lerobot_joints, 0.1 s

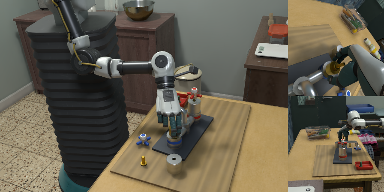R joints 14 17 79 -19 -83 74, 453 -455 89, -1 0 -100, 23 -97 0, 41, tips 16 18 125, 24 75 125, 7 75 125, -10 40 60, -22 41 54. Torso joints 410. Base. Camera 512 -1253 682, -16 85 -50, 99 15 -7
{"j1.pos": 14.2, "j2.pos": 17.0, "j3.pos": 79.0, "j4.pos": -19.1, "j5.pos": -82.9, "j6.pos": 74.4, "grip.pos": 43, "thumb_x.pos": 15.7, "thumb_y.pos": 18.3, "thumb_z.pos": 124.7, "index_x.pos": 24.0, "index_y.pos": 74.5, "index_z.pos": 125.3, "middle_x.pos": 6.7, "middle_y.pos": 75.1, "middle_z.pos": 125.5, "ring_x.pos": -9.8, "ring_y.pos": 40.5, "ring_z.pos": 60.4, "little_x.pos": -22.1, "little_y.pos": 40.9, "little_z.pos": 54.2, "t1.pos": 410.3, "forward.pos": 0.0, "left.pos": 0.0, "turn_left.pos": 0.0}

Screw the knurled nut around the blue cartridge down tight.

{"j1.pos": 6.5, "j2.pos": 23.2, "j3.pos": 87.7, "j4.pos": -5.9, "j5.pos": -70.5, "j6.pos": 53.6, "grip.pos": 44, "thumb_x.pos": 15.5, "thumb_y.pos": 18.6, "thumb_z.pos": 124.7, "index_x.pos": 24.0, "index_y.pos": 75.0, "index_z.pos": 125.4, "middle_x.pos": 6.6, "middle_y.pos": 75.2, "middle_z.pos": 125.6, "ring_x.pos": -9.8, "ring_y.pos": 40.5, "ring_z.pos": 63.6, "little_x.pos": -21.1, "little_y.pos": 39.4, "little_z.pos": 58.0, "t1.pos": 410.3, "forward.pos": 0.0, "left.pos": -0.2, "turn_left.pos": 0.0}
